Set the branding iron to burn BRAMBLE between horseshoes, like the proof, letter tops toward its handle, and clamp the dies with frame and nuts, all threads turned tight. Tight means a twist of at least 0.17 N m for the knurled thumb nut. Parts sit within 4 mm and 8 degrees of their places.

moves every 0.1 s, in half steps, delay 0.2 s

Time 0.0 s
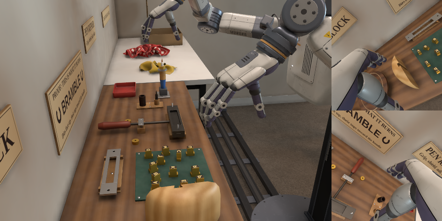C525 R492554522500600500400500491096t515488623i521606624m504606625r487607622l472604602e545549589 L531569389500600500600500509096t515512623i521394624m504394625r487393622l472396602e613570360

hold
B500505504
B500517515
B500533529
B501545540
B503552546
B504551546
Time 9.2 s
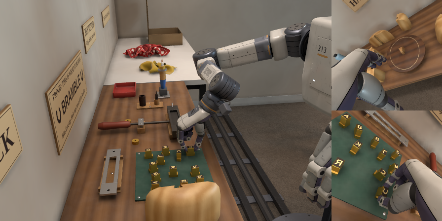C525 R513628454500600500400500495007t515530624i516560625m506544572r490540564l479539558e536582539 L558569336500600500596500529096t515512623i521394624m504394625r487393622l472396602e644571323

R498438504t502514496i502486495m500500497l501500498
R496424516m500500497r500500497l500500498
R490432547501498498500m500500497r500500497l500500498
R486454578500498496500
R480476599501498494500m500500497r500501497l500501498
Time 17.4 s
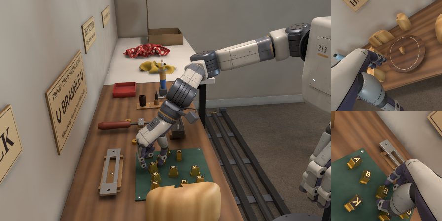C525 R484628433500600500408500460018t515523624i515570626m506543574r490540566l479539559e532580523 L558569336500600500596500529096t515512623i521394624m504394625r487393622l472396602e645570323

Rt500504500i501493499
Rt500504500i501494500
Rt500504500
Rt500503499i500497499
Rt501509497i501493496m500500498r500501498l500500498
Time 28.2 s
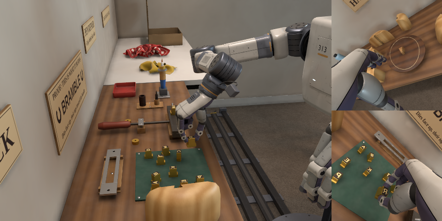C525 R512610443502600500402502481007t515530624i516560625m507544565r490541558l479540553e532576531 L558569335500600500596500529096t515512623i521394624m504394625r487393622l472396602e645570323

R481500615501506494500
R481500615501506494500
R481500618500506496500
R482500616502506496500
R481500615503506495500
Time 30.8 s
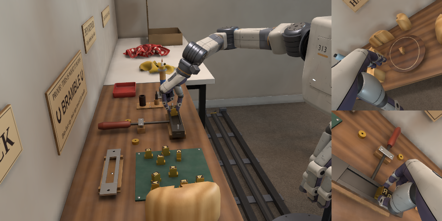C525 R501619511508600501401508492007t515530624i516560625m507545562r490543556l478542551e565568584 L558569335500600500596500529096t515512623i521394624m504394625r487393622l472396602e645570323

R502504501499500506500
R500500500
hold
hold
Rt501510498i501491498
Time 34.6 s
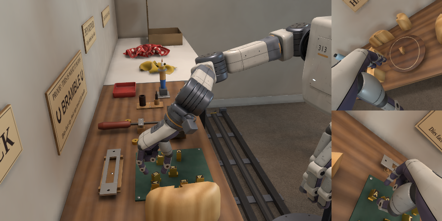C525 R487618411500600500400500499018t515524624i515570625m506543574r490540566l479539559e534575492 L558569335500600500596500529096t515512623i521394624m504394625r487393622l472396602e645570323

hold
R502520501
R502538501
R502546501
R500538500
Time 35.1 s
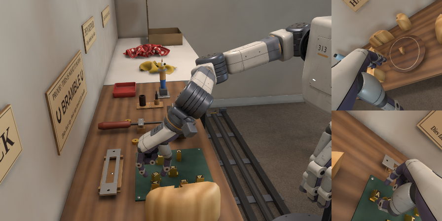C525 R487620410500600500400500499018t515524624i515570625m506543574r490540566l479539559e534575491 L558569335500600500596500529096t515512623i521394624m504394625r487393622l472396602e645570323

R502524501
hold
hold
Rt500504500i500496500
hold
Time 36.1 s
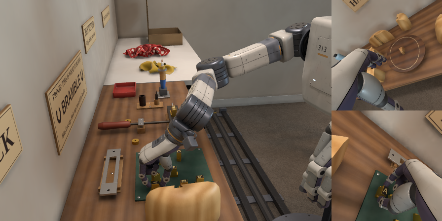C525 R487628411500600500400500499010t515529624i516565625m506543574r490540566l479539559e535579492 L558569335500600500596500529096t515512623i521394624m504394625r487393622l472396602e645570323

Rt500501500i499500500
Rt500504499i500495498r500500499
Rt501510497i502490496m500500497r500500497l500500498
R500496500t501514496i502485495
R500478500i502487496m500500497r500500497l501500497
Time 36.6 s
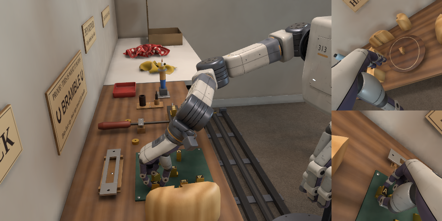C525 R487627411500600500400500499007t515530624i515562625m506543574r490540566l479539559e535579492 L558569336500600500596500529096t515512623i521394624m504394625r487393622l472396602e645570323

R499456502m500500497r500500497
R502434510t501514496m500500497l501501498
R505422527m500500497r500500497l500500498
R510434561501500498500
R514458594m500500497r500500497l500500498
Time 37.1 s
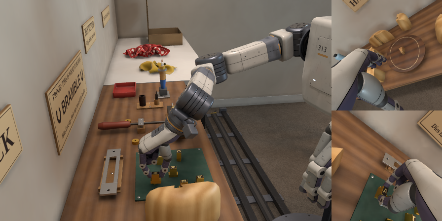C525 R487618412500600500400500499006t515531624i515561625m506544569r490540561l479540555e534575493 L558569335500600500596500529096t515512623i521394624m504394625r487393622l472396602e645570323

R515480614500498496500e487508616
R515492617500496496500m500500497r500501497l500501498
R519500619501496494500
R520500617501498494500m500501497l500501498
R519500619501498494500
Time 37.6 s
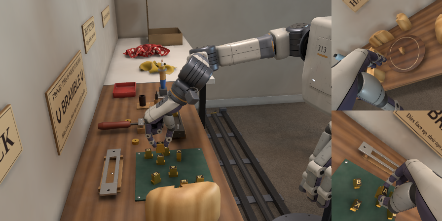C525 R491610436502600500400502498006t515531624i515561625m506544565r490541557l479540552e530573515 L558569336500600500596500529096t515512623i521394624m504394625r487393622l472396602e645570323

R517502618501498494500r499501499l500501499
R517502618501496494500
R518500616
R518500616501498494500r500502500
R517500618501498494500
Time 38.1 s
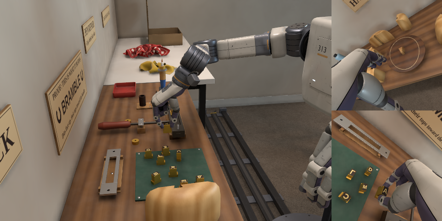C525 R495610465506600500400506495007t515531624i515561625m506545563r490542556l478542551e535573544 L558569336500600500596500529096t515512623i521394624m504394625r487393622l472396602e645570323

R517500618501496494500
R516500615
R515506608500498496500
R515514597500498496500
R511526568502498496500
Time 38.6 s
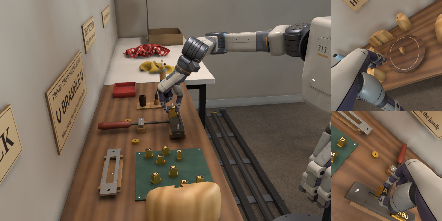C525 R500611494510600501401510493007t515531624i515561625m506545563r490543556l478542551e550570570 L558569336500600500596500529096t515512623i521394624m504394625r487393622l472396602e645570323

R506532541
R503524517
hold
hold
hold
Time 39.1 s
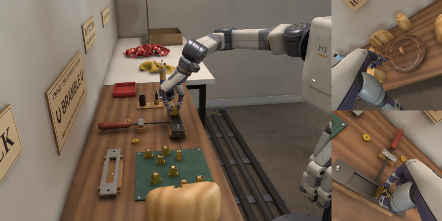C525 R502616507512599501401512492007t515531624i515561625m506545563r490543556l478542551e561568581 L558569335500600500596500529096t515512623i521394624m504394625r487393622l472396602e645570323

R500502500
R498506499498498499500
R499510502
R499508502
R496506503
hold
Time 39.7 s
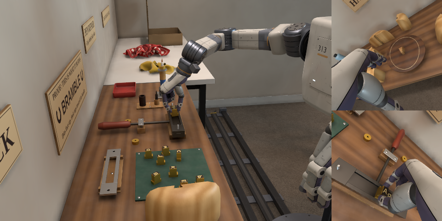C525 R502618507512599501401512491007t515531624i515561625m506545563r490543556l478542551e562569582 L558569336500600500596500529096t515512623i521394624m504394625r487393622l472396602e645570323

R496502503499500502500
R501504503498500508500
R504506504500500513500
R509508504500500518500
R508508502498500517500
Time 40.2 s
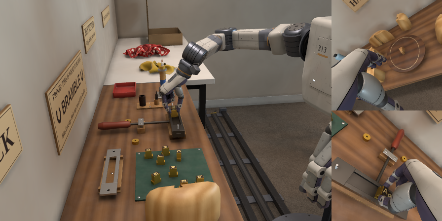C525 R501619507509600500401509491007t515531624i515561625m506545563r490543556l478542551e562569582 L558569335500600500596500529096t515512623i521394624m504394625r487393622l472396602e645570323

hold
hold
hold
Rt501510497i501491497
Rt500503499i500497499
Rt500499500i500501500
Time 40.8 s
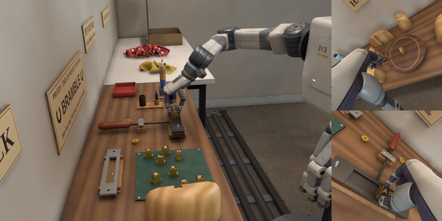C525 R502620508500600500400500491007t515531624i515561625m506545563r490543556l478542551e566569584 L558569335500600500596500529096t515512623i521394624m504394625r487393622l472396602e645570323

Rt500496500i500503500
Rt500495500i500506500m500500501
Rt500493500i500508500m500500502r500500503l500499501
Rt500496500i500505500m500499507r500498506l501498505
Rm500500506r500496505l500498504
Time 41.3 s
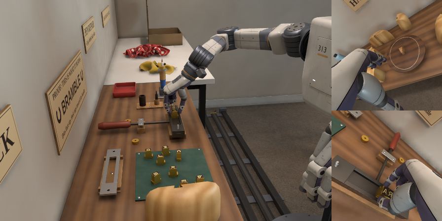C525 R502620508500600500400500491014t515527624i515566625m506545563r490543556l478542551e566569584 L558569335500600500596500529096t515512623i521394624m504394625r487393622l472396602e645570323

R500496500m500500506r500498505l501499506
R502478501m500500505r500500502
R499462493500498500500m500499504r500500502l501499504
R493460461500496500500r500500502l500500502
R487470427500494500500m500500502r500500502
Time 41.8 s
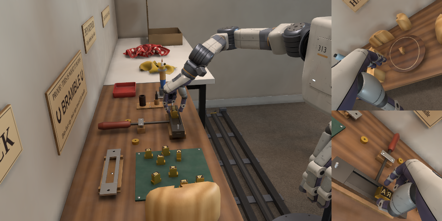C525 R502617508501600500400500491018t515523624i515570625m506544572r490541563l479540558e566568585 L558569336500600500596500529096t515512623i521394624m504394625r487393622l472396602e645570323

R483484400500490500500m500500501r500500502
R481494390502488501500
R482500388502488501500
R482500388500488500500
R482500388500486500500
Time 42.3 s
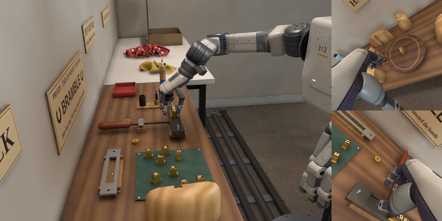C525 R499612487500600500401500484018t515523624i515570625m506543574r490540566l478539559e552572572 L558569335500600500596500529096t515512623i521394624m504394625r487393622l472396602e645570323

R482504388499486502500
R484512398499488502500
R486524412499490502500
R490532444
R495534470
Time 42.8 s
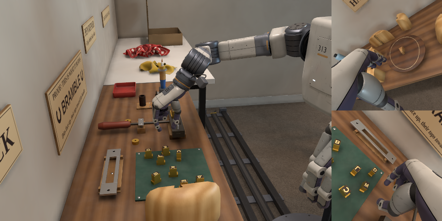C525 R494614460500600500404500473018t515523624i515570625m506543574r490540566l478539559e538576550 L558569335500600500596500529096t515512623i521394624m504394625r487393622l472396602e645570323

R498522490
hold
R500500500
hold
hold
R500512500
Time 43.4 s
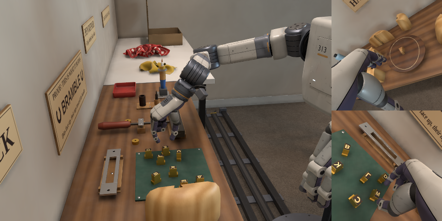C525 R493619455500600500404500472018t515523624i515570625m506543574r490540566l478539559e536579543 L558569335500600500596500529096t515512623i521394624m504394625r487393622l472396602e645570323

R500530500
R500542500
R499542502
R502530501
R502514501
hold
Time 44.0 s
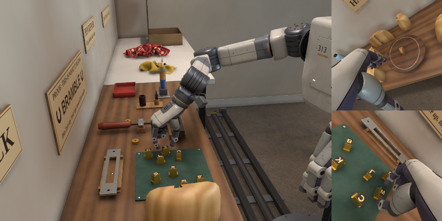C525 R493626455500600500404500472018t515523624i515570625m506543574r490540566l478539559e537582543 L558569335500600500596500529096t515512623i521394624m504394625r487393622l472396602e645570323

Rt500501500
Rt500504500i499496500
hold
Rt500504500i500495500
Rt500504500i500495500
Ri501495500
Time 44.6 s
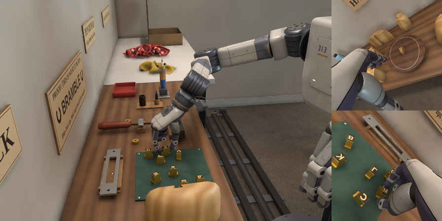C525 R493627455500600500404500472014t515526624i515567625m506543574r490540566l478539559e537583543 L558569336500600500596500529096t515512623i521394624m504394625r487393622l472396602e645570323

Rt500503500i500495500
Rt500503500
Ri500496499
Rt501508498i502492497m500500498r500500498l501500498
Rt501513496i502487495m500500497r500500497
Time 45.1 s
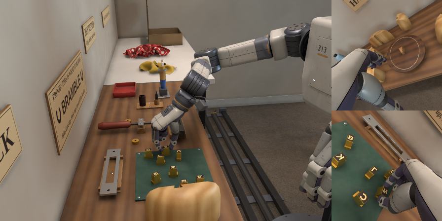C525 R493627455500600500404500472008t515530624i515562626m506543574r490540566l478539559e537583543 L558569336500600500596500529096t515512623i521394624m504394625r487393622l472396602e645570323

R500488500t501514495i502487495m500500497l501500497
R500468500t501514496i502486496m500500497r500500497
R499442506m500500497r500500497l500500498
R503422517501500498500m500500497l500500498
R507426544502504496500m500500497r500500497l500500498
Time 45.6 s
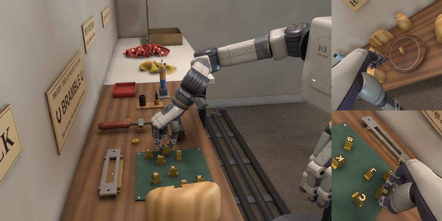C525 R493625455500600500404500472006t515531624i516561625m507544571r490540563l479540557e537582543 L558569336500600500596500529096t515512623i521394624m504394625r487393622l472396602e645570323

R514446579501508494500
R517472605502512492500m500500497r500501497l500501498
R518488616502514492500
R518498616502514492500m500500497r500501498l500501498
R519500614503516490500
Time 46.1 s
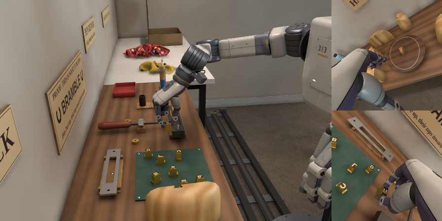C525 R496611469503600501403503476006t515531624i516560626m507544567r490540559l479540554e540574554 L558569335500600500596500529096t515512623i521394624m504394625r487393622l472396602e645570323

R519504610503516490500m500501498r499501498l500501498
R518512603502514492500
R514522580501510494500
R509530549500506496500
R505528522
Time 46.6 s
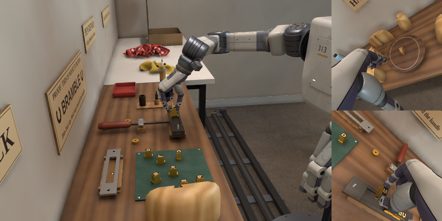C525 R501611496510599501401510489007t515531624i516560626m507545563r490542556l478541551e554570575 L558569335500600500596500529096t515512623i521394624m504394625r487393622l472396602e645570323

hold
hold
hold
R498500499
R497504501500502500500
R497510501
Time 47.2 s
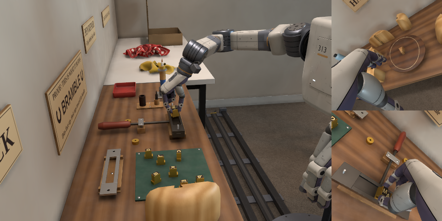C525 R502616503512599501401512492007t515531624i516560626m507545563r490542556l478542551e559570579 L558569335500600500596500529096t515512623i521394624m504394625r487393622l472396602e645570323

R497510501502502501500
R496508503
R496504503
R496504503
R498504504t502514496r500501500
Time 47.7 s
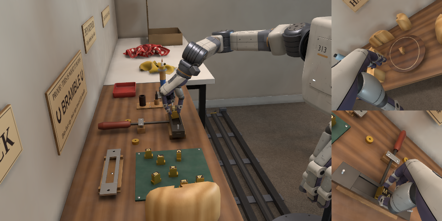C525 R501618503512599501401512493007t515531624i516560626m507545563r490542556l478542551e559570579 L558569336500600500596500529096t515512623i521394624m504394625r487393622l472396602e645570323

R500506504499500506500
R504506504498500513500
R507508504498500517500
R508506502498500517500
R504504500499500511500
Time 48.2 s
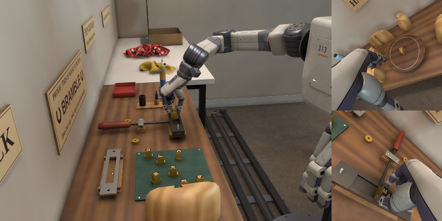C525 R501619504508600501401508493007t516530624i516560625m507545563r490542556l478542551e560571580 L558569335500600500596500529096t515512623i521394624m504394625r487393622l472396602e645570323

hold
R500502500
hold
Ri502488496
Rt501507498i501494498
R500502500t500499500i500501500
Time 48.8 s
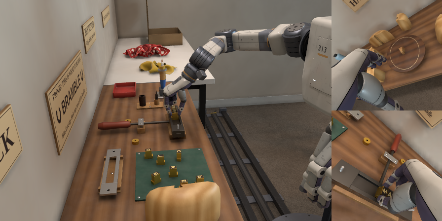C525 R502620504500600500400500493007t516530624i516560626m507545563r490543556l478542551e563571582 L558569335500600500596500529096t515512623i521394624m504394625r487393622l472396602e645570323

Rt500497500i500502500
Rt500496500i499504500
Rt500493500i499509500m500500502r500499502l500499502
Rt500495500m500497504r500499504l500499503
Rt500498500i500505500m500499507r500497505l501497504
Rm500500506r500499506l501499505
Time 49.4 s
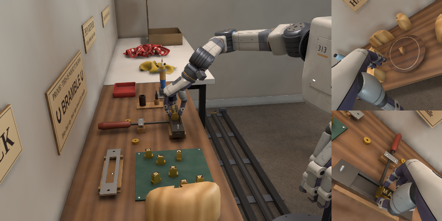C525 R502620504500600500400500493017t516524624i515567626m507545564r490542557l478541552e563571582 L558569336500600500596500529096t515512623i521394624m504394625r487393622l472396602e645570323

R500486500m499501506r500500504
R500468500m499500502r500501503l500500503
R497458479500498500500m500500502r500500502
R491464446500492500500m500500502r500500502l500500502
R484476416500486500500
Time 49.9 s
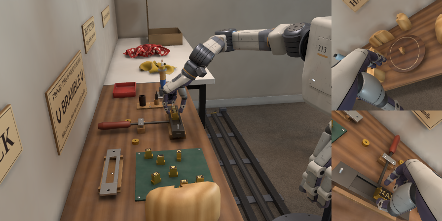C525 R502616504500600500400500493018t516524624i515570626m506543572r490541564l478539558e563570582 L558569336500600500596500529096t515512623i521394624m504394625r487393622l472396602e645570323

R479490398500482500500r500500501
R479498389500478500500l501500501
R480500387500476500500
R480500387499476502500
R479500389499478502500
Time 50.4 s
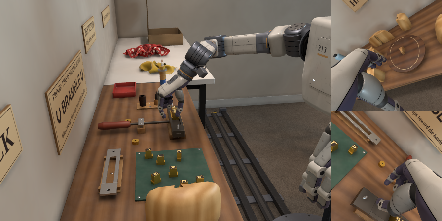C525 R498612482501600500402501479018t516524624i515570626m506543574r490541566l479539560e549574568 L558569335500600500596500529096t515512623i521394624m504394625r487393622l472396602e645570323

R479500389500478500500
R479500389500476500500
R480500387499476502500
R481500390499476502500
R481498390499478502500
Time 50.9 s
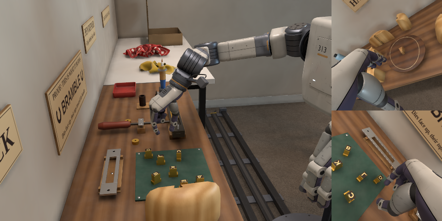C525 R493612454501600501409501460018t516524624i515570626m506543574r490541566l479539560e537576546 L558569336500600500596500529096t515512623i521394624m504394625r487393622l472396602e645570323

R481500390498478499500
R480506396498478499500
R483520409499480502500
R486530433499486502500
R493536461499492502500
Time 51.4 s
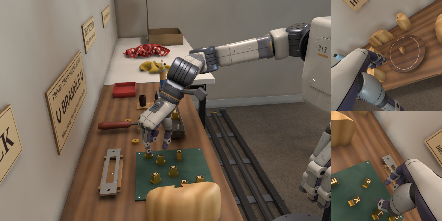C525 R488613427501600500418501443018t516524624i515570626m506543574r490541566l479539560e531576523 L558569335500600500596500529096t515512623i521394624m504394625r487393622l472396602e645570323

R497528483
R500516496
hold
hold
hold
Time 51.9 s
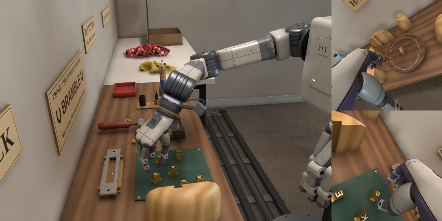C525 R487619420500600500421500439018t516524624i515570626m506543574r490541566l479539560e531578514 L558569336500600500596500529096t515512623i521394624m504394625r487393622l472396602e645570323

R500518500
R500536500
R499544502
R499538502t500505500i500494500
R502522501
R502508501i500494500
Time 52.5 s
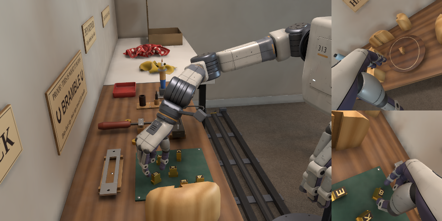C525 R486625420500600500421500439018t516524624i515570626m506543574r490541566l479539560e532580514 L558569335500600500596500529096t515512623i521394624m504394625r487393622l472396602e645570323

Rt499504500i500494500
Rt499504500i500494500
Ri500493500
Ri500496499
Rt501508498i501491497m500500499r500500499l500500498
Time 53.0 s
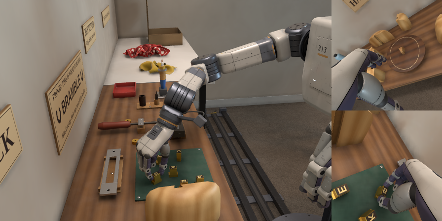C525 R487627420500600500421500439008t515530624i515562626m506543574r490541566l479539560e532582514 L558569335500600500596500529096t515512623i521394624m504394625r487393622l472396602e645570323

Rt501513496i502487495m500500497r500500497
Rt502515495i503486495l501500497
R500498500t502516495i503485495m500500497r500500497
R500480500m500500497r500500497l501500497
R500458500m500500497
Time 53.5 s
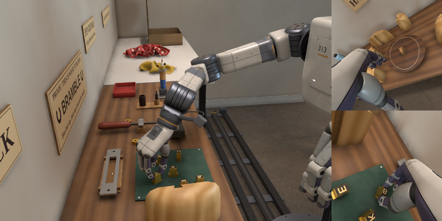C525 R487627420500600500421500439007t515530624i516560626m506544572r490541563l479539558e532582514 L558569336500600500596500529096t515512623i521394624m504394625r487393622l472396602e645570323

R499434506498506499500m500500497r500500497l500500498
R503424517498516499500m500500497r500501497l500500498
R509436540500540500500
R514458561501562503500m500500497r500501497l500501498e498490521
R514478570501576503500
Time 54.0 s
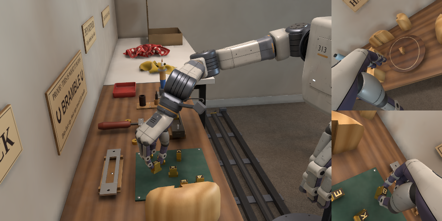C525 R487616422500600499418500442006t515531624i517560626m506544567r490540559l479539554e531577516 L558569335500600500596500529096t515512623i521394624m504394625r487393622l472396602e645570323

R514490567499582502500
R512496562499582502500m500501498r499501499l500501499
R511500559501584503500e493464487
R512500557504582502500e489436486
R512498557504584502500e490422484
